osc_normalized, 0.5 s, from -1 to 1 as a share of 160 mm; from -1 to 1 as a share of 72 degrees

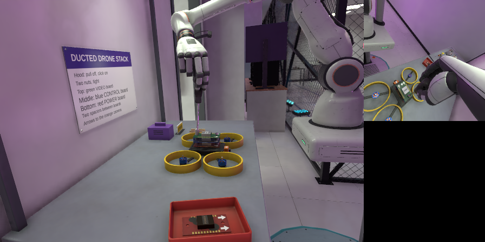R 556 56 1141, 1 1 -100, -45 89 0, 24, tips 22 43 177, 33 89 178, 8 88 178, -14 58 83, -30 58 75. Base. Camera 383 887 1215, 28 -93 -25, -96 -27 -8

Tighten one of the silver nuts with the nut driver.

[0.059, 0.055, -0.005, 0.000, 0.000, 0.000, 0.87, 0.001, -0.009, 0.004, 0.000, 0.000, 0.000, 0.000, 0.000, 0.000, -0.006, 0.011, -0.011, -0.005, 0.009, -0.017, 0.000, 0.000, 0.000]
